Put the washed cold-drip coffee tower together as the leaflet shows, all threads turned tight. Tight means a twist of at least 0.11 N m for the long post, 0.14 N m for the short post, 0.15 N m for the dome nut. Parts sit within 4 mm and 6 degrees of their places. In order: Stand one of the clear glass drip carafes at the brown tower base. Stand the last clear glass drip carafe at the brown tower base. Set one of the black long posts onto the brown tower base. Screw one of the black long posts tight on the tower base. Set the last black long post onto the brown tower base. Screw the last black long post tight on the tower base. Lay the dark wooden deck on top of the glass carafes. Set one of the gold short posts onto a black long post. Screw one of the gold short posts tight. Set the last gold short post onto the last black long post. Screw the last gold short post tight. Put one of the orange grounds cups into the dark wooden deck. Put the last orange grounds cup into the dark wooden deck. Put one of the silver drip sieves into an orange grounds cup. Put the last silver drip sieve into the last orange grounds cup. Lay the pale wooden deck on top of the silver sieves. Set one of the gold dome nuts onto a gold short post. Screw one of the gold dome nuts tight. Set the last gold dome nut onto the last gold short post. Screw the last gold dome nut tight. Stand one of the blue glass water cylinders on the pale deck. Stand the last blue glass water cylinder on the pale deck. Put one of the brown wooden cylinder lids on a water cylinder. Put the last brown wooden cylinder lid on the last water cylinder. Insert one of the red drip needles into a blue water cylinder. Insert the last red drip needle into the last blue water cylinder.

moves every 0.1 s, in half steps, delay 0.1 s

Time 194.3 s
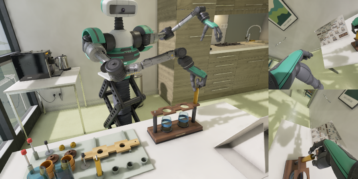C523 R580580439500600500598500480000t501537624i529557625m507545569r490541562l478541556e473549437 L629526526500600500438500578096t515512623i521394624m504394625r487393622l472396602e572516606

Rt515509499i494487496
Ri494488495
Rt515510497i494487494
Rt515511496i494487493
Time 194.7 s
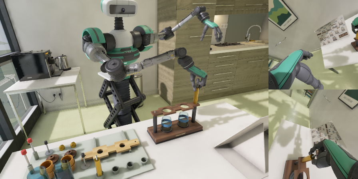C523 R580580439500600500598500480000t503537624i526557626m507545569r490541562l478541556e473549437 L629526526500600500438500578096t515512623i521394624m504394625r487393622l472396602e572516606

Rt516512495
Rt516513495i494486493
Rt517514495
Rt517515495i496485494
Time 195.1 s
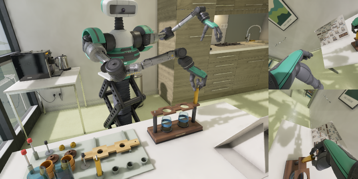C523 R581580439500600500598500480002t504535623i520560625m507545569r490541562l478541556e473549437 L629526526500600500438500578096t515512623i521394624m504394625r487393622l472396602e572516606

hold
Rt508512496i501486495
Rt506502499i501496499
Rt504492501i499505500
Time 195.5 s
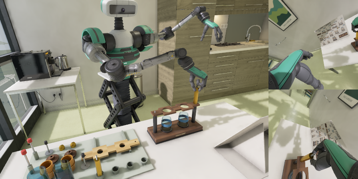C523 R580580437500600500598500480001t510536623i516560625m507545569r490541562l478541556e473549437 L629526525500600500438500578096t515512623i521394624m504394625r487393622l472396602e572516606

Rt505491501i499507500
Rt504493501
Rt501497500i500502500
Rt499499500
